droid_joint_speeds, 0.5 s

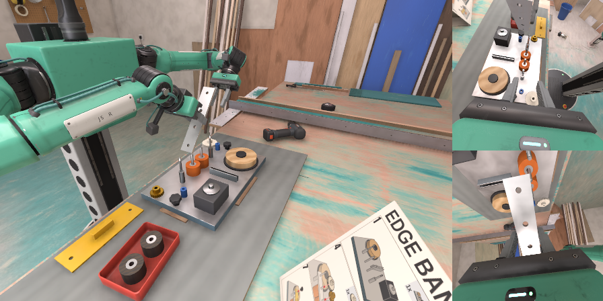R joints 86 37 -80 116 101 -52 -15, 500 35 1049, 1 74 -67, -100 0 -1, 43. L joints 68 74 -61 122 -59 67 -47, 461 228 1036, 0 -72 -70, -100 0 0, 40. Torso joints 598. Base. Camera 891 -487 1317, -41 75 -51, 88 48 -1

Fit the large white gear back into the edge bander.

[0.28, -0.32, -0.24, -0.07, -0.13, -0.50, 0.35, 0.70, 0.07, -0.07, -0.30, 0.28, -0.71, 0.25, 0.45, 0.64, -0.003, 0.000, 0.000, 0.000]
